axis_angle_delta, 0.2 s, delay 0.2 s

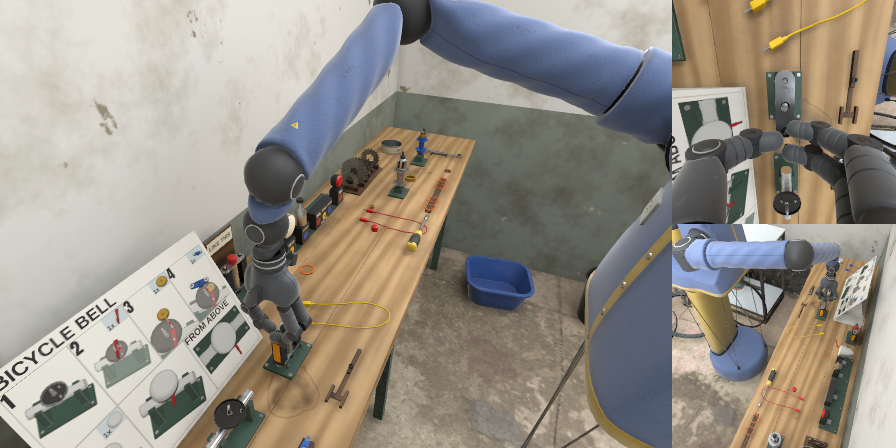R 693 173 116, 0 0 -100, -100 1 0, 0, tips 0 -12 159, 15 12 161, -15 9 160. Base. Camera 333 610 736, 39 -75 -54, -88 -47 2

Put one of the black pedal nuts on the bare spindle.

position: 0.6 -0.3 -0.1; rotation: 0.00 0.00 -1.00 46.5; gripper: 0.0; thumb: 0.0 0.6 -0.4; index: 0.0 -0.7 -0.4; middle: 0.0 -0.4 -0.2
base: 0.0 0.0 0.0
